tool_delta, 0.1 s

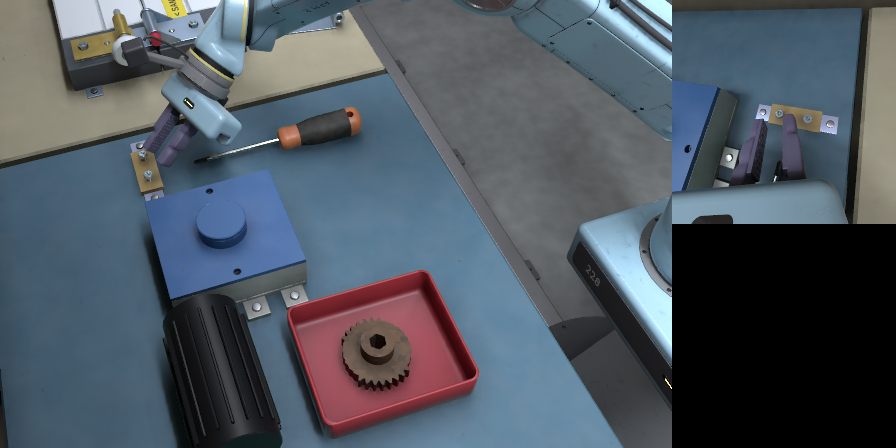R -215 650 635, -60 63 -50, -65 -1 76, 20. Camera 698, 0 78 62, 100 0 0

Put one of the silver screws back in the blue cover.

R500500508
